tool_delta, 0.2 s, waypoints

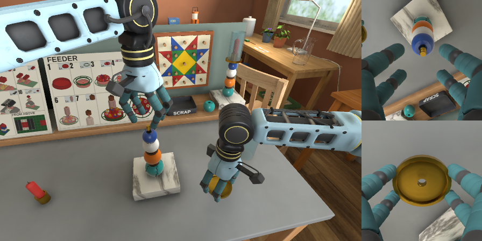R 110 440 268, 0 100 0, -69 -1 -72, 56, tips 19 -36 131, 19 37 131, -19 37 131, -19 -36 131. L -81 248 333, 0 100 0, -92 0 40, 39, tips 19 27 131, 19 -28 131, -19 -28 131, -19 28 131. Base. Head -11 38. Camera 504, 0 62 79, 100 0 0

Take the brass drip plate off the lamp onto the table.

R499501500500500500485t499519496i500470492m500467491r500531491 L501502500500500500501t500500500i500499500m500500500r500500500 B500500500
